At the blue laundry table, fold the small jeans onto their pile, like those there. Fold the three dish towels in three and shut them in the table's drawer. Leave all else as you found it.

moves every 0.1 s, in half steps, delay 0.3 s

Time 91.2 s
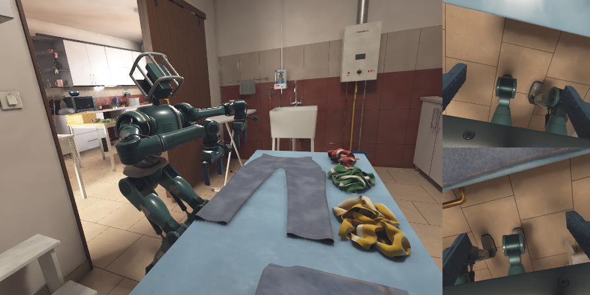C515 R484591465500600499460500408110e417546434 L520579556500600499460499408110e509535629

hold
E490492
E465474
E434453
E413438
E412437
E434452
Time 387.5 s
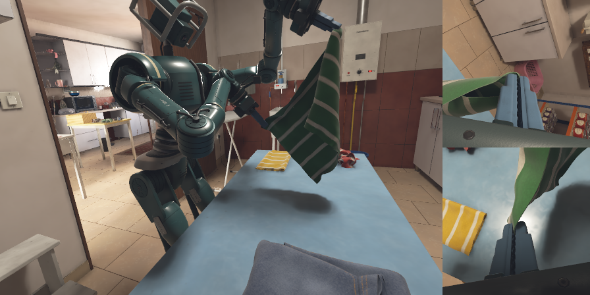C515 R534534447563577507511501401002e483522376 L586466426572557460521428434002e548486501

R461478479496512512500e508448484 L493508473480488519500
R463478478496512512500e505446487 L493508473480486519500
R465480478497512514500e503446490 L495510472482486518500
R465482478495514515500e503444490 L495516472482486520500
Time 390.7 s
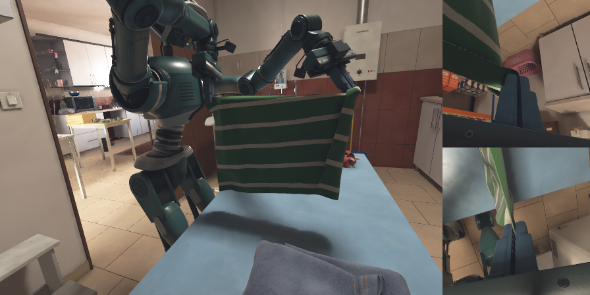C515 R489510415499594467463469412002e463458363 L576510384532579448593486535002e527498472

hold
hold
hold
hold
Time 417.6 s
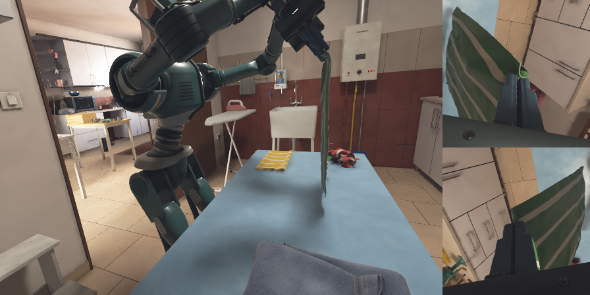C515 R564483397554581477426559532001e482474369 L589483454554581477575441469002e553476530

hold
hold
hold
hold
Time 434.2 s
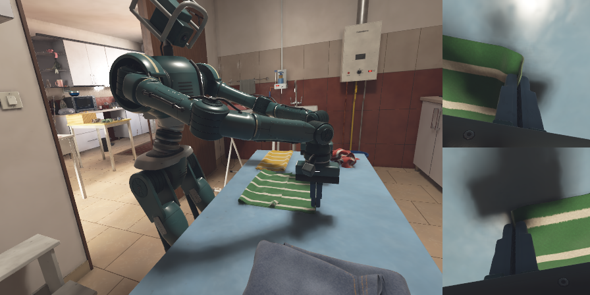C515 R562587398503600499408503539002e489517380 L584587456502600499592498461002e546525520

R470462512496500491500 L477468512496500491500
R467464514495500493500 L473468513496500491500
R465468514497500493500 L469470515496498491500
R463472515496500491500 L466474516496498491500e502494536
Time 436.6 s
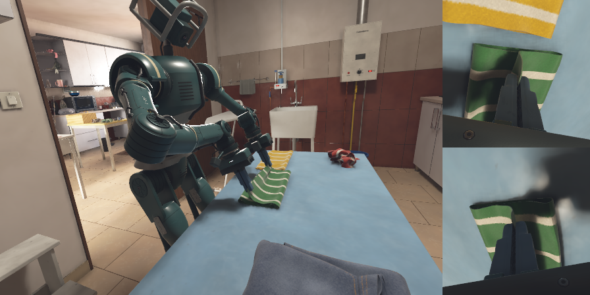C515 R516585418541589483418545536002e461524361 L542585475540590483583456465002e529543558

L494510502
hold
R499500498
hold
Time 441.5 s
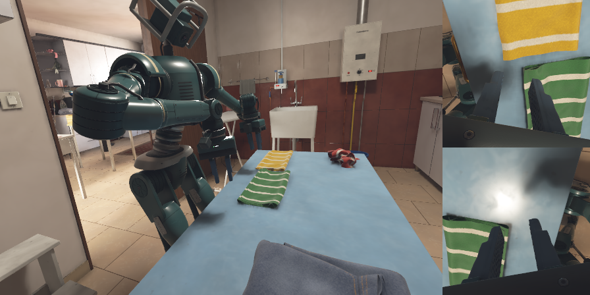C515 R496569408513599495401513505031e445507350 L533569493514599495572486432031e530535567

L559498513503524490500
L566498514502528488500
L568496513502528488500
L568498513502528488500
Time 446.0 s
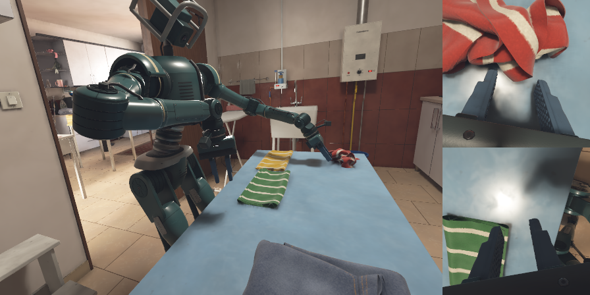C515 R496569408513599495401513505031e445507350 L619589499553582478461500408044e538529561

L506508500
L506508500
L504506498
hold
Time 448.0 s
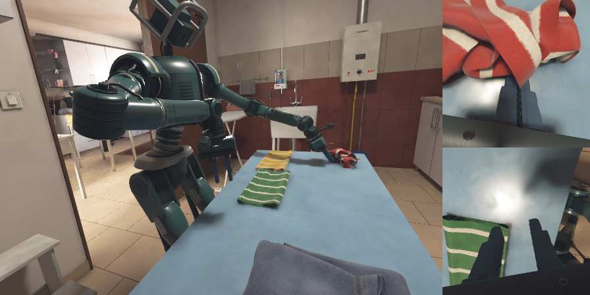C515 R496569408513599495401513505031e445507350 L622592498553582478461500408002e539530558

L498448496
L498434494
L497428493
L497424493
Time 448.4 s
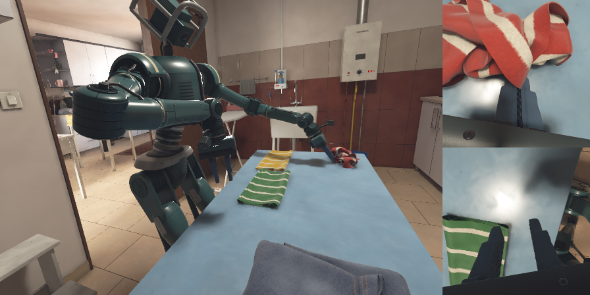C515 R496569408513599495401513505031e445507350 L622585498553582478461500408002e540527560

L497424493
L495424489500502500500e511468506
L495426489499502498500
L495426487498500496500
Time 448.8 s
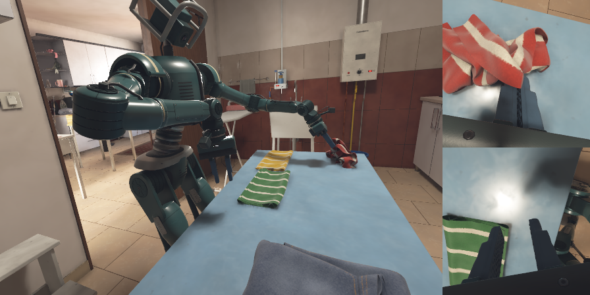C515 R496569408513599495401513505031e445507350 L621569497553582478461500408002e541522563

L493426483498500494500
L493424483498500494500
L492424481498500496500
L491424478498500496500
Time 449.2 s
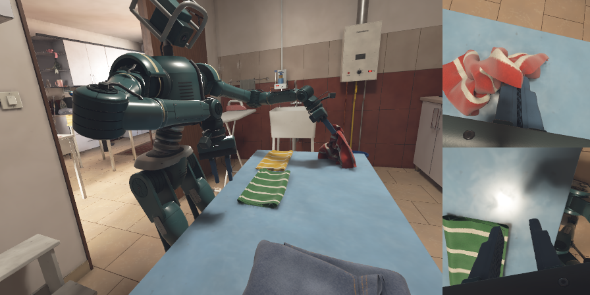C515 R496569408513599495401513505031e445507350 L620553494555580476460500408002e543516563

L488426477498500494500
L488426477498500494500
L488426477498500494500e514472486
L488426475e512472487
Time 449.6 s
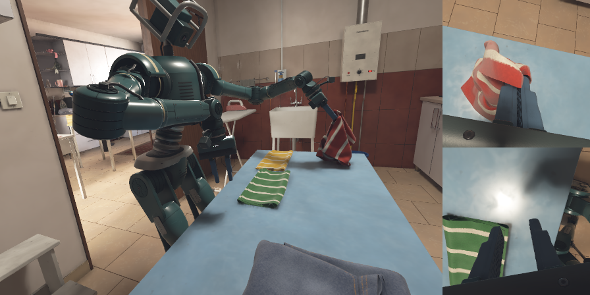C515 R496569408513599495401513505031e445507350 L618536490558578475460500408002e545511562

L486428476498500496500e514470481
L486428476498500494500
L486430476497500493500
R500500500 L485430474497500493500
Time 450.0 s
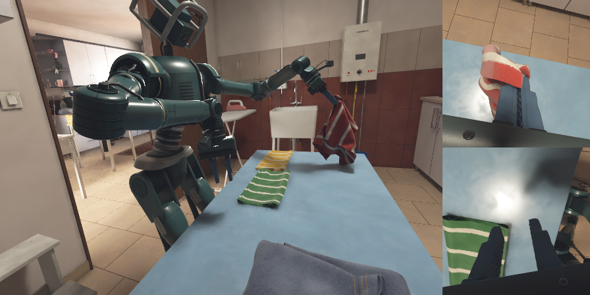C515 R496569408513599495401513505031e445507350 L615520485560576474460500408002e548505558

L484430472498500494500
L482430473498500494500
L482430471500500494500
L479430470499500492500
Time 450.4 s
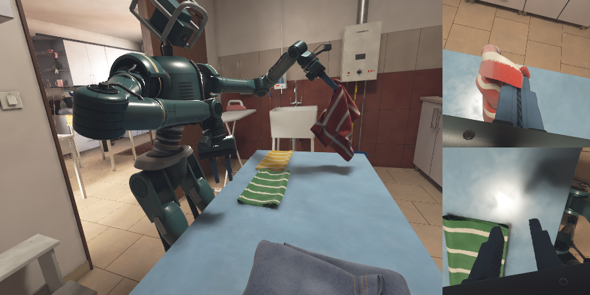C515 R496569408513599495401513505031e445507350 L612505479564572472460500408002e551500553

L479432470497500493500
L476434469498500494500
L476432467498500494500
L475432465497500493500e503460466
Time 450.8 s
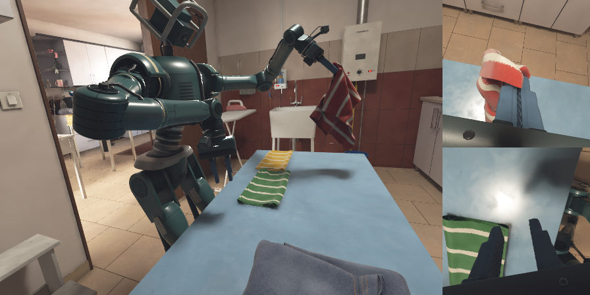C515 R496569408513599495401513505031e445507350 L608490473567568472461500408002e553493546

L474434467497500493500e501456470
L475442471498500494500
L481450473498500494500
L485462478
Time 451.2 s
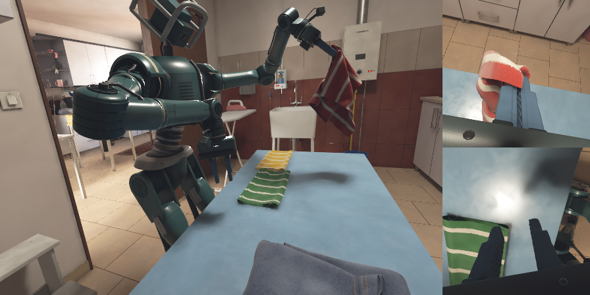C515 R496569408513599495401513505031e445507350 L602475466570565470461500408002e554484538

L488474486498500496500
L494488491
hold
L500500500
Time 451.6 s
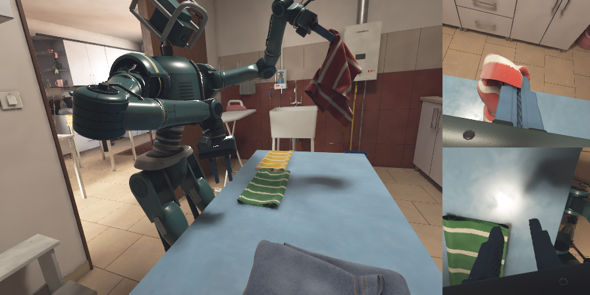C515 R496569408513599495401513505031e445507350 L598465460572562469461500408002e553479533

hold
hold
hold
hold
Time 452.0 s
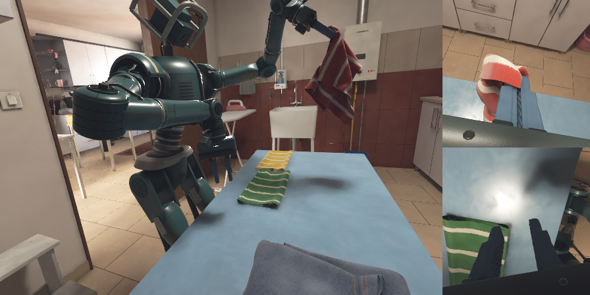C515 R496569408513599495401513505031e445507350 L597464460573561469460500408002e553479533

hold
hold
hold
hold
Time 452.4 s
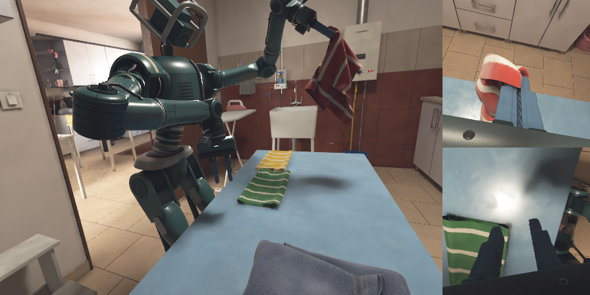C515 R496569408513599495401513505031e445507350 L597464460573561469460500408002e553479533

hold
hold
hold
hold
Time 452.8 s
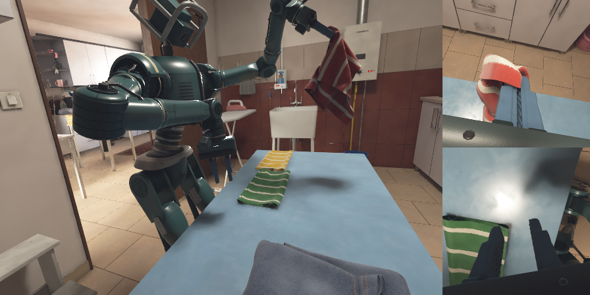C515 R496569408513599495401513505031e445507350 L597464460573561469460500408002e553479533

hold
hold
hold
hold
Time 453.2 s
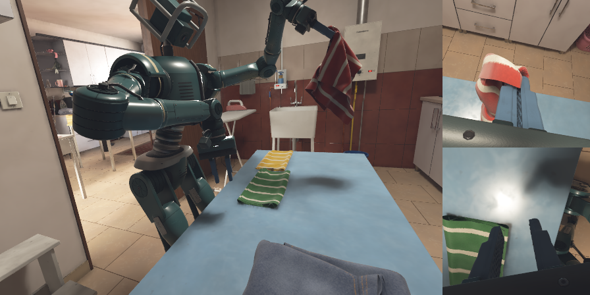C515 R496569408513599495401513505031e445507350 L597464460573561469460500408002e553479533

hold
hold
hold
hold
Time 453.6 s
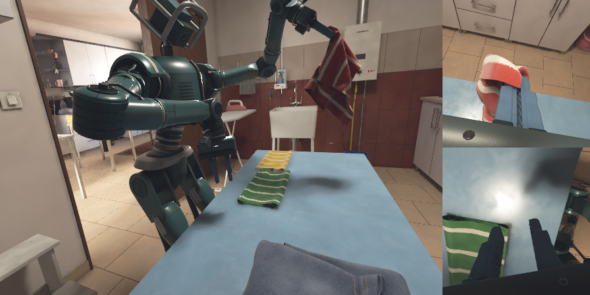C515 R496569408513599495401513505031e445507350 L597464460573561469460500408002e553479533

hold
hold
hold
hold
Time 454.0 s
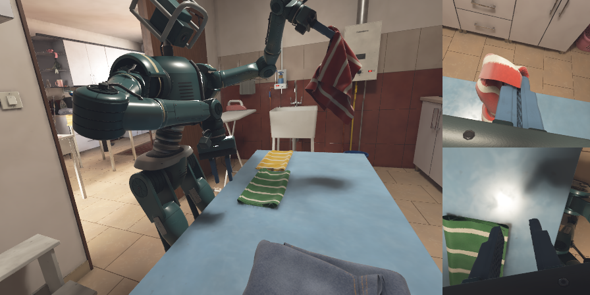C515 R496569408513599495401513505031e445507350 L597464460573561469460500408002e553479533

hold
hold
hold
hold
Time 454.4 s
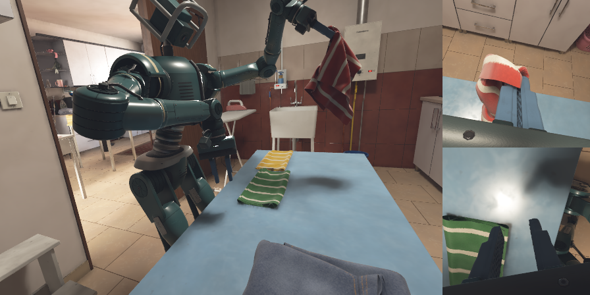C515 R496569408513599495401513505031e445507350 L597464460573561469460500408002e553479533

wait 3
E501498
E508482
E519455
E529431
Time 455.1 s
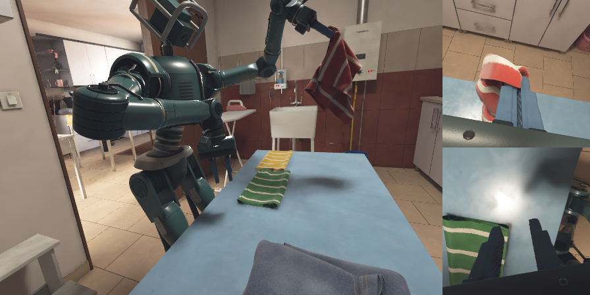C515 R496569408513599495401513505031e445507350 L597464460573561469460500408002e553479533

E532425
E525443
hold
hold
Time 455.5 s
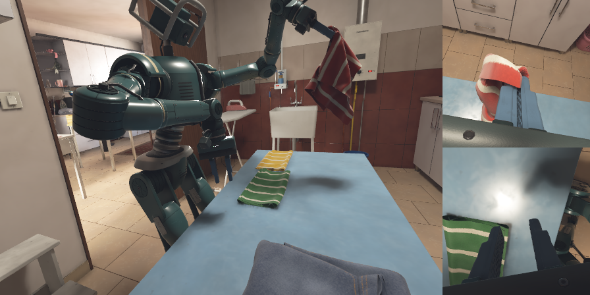C515 R496569408513599495401513505031e445507350 L597464460573561469460500408002e553479533

hold
hold
hold
hold
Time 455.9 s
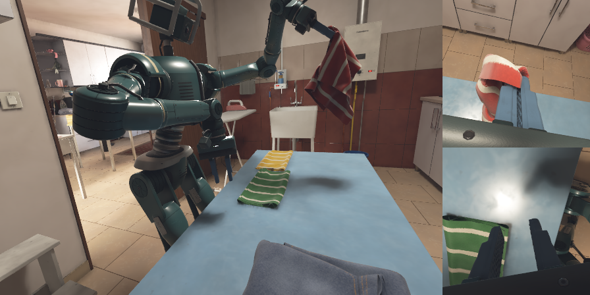C515 R496569408513599495401513505031e445507350 L597464460573561469460500408002e553479533

R507492504501504498509
R517484510504506493500e508490500
R527474516507510488500
R536464520508514484500
R545456524510516481500
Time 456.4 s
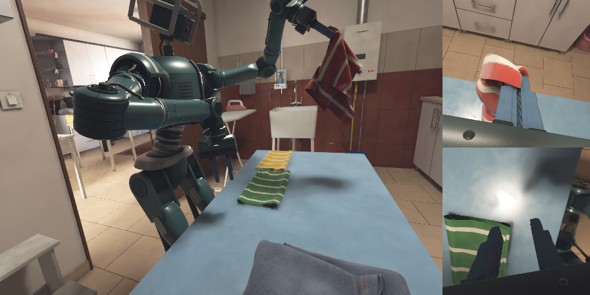C515 R498568409515599496402516507040e446506350 L597464460573561469460500408002e553479533

R550452529513516478500
R553452530515518476500
R552452529513518476500
R554450528513518476500
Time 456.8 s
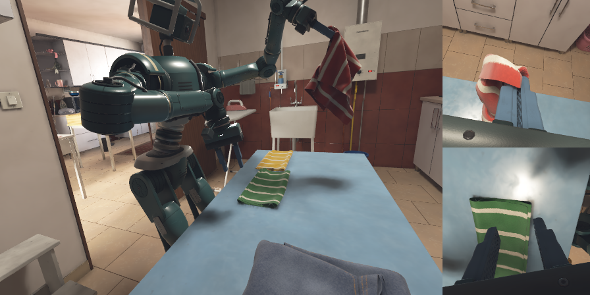C515 R507558414529596501406528520040e449505351 L597464460573561469460500408002e553479533

R554450528513518478500
R552450529513518478500
R552452529513518476500
R554452528515518478500
